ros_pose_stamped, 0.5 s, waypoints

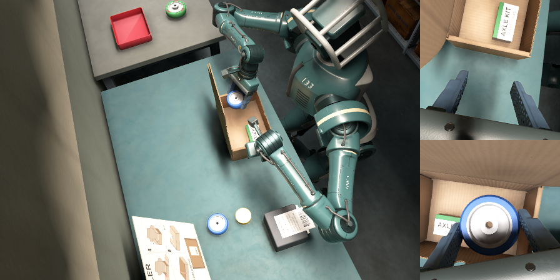R 346 -31 151, 32 13 -94, 43 -90 2, 76. L 309 207 166, 3 -38 -92, -100 -7 -1, 60. Base. Camera 450 771 1290, 2 -49 -87, -98 14 -10
right_pose: {position: {x: 0.3459, y: -0.0313, z: 0.1510}, orientation: {x: -0.960, y: -0.217, z: -0.174, w: 0.030}}
right_gripper: {position: 0.0756}
left_pose: {position: {x: 0.3086, y: 0.2069, z: 0.1661}, orientation: {x: 0.716, y: -0.671, z: 0.143, w: 0.131}}
left_gripper: {position: 0.0596}
base: {forward: 0.0000, left: 0.0000, turn_left: 0.000}

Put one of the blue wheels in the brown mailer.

right_pose: {position: {x: 0.3540, y: 0.0668, z: 0.1159}, orientation: {x: -0.956, y: -0.230, z: -0.181, w: 0.039}}
right_gripper: {position: 0.0707}
left_pose: {position: {x: 0.3084, y: 0.2068, z: 0.1658}, orientation: {x: 0.716, y: -0.671, z: 0.144, w: 0.131}}
